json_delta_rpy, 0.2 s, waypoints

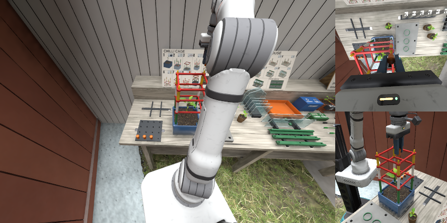R 497 -254 474, 0 1 -100, -32 -95 0, 20. Base. Head -18 48. Camera -1 126 735, 64 -21 -74, -31 -95 0

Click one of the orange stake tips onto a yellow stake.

{"arm": {"position": {"x": 0.1, "y": 0.0, "z": -11.2}, "grip": 0.00}, "head": {"pan": 0.1, "tilt": 0.0}}
